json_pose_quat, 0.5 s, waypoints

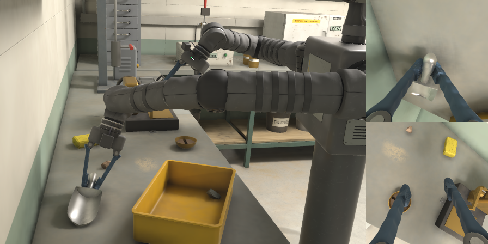R 518 -294 207, 57 19 -80, 73 -57 38, 72. L 731 95 25, 29 36 -89, -94 -8 -34, 14. Camera 494 1093 557, -2 -95 -32, -100 0 4
{"right": {"position": [0.518, -0.294, 0.207], "rotation": [0.059, 0.829, 0.461, 0.311], "gripper": 0.072}, "left": {"position": [0.731, 0.095, 0.025], "rotation": [0.235, -0.736, 0.635, 0.008], "gripper": 0.014}}

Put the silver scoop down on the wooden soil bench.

{"right": {"position": [0.517, -0.294, 0.207]}, "left": {"position": [0.726, 0.088, 0.042], "rotation": [0.237, -0.735, 0.635, 0.010], "gripper": 0.042}}
